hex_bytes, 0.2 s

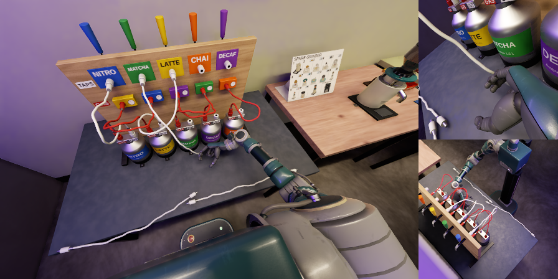R -20 663 307, -49 50 -72, -76 16 63, 55, tips 15 12 124, 23 82 125, 6 82 125, -10 40 66, -21 39 59. Base. Head -16 56. Camera 722, 0 83 56, 100 0 0

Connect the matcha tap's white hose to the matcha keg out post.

7438B076F80689171C6C0800800800800800800800800800800800800800800800800800800800800
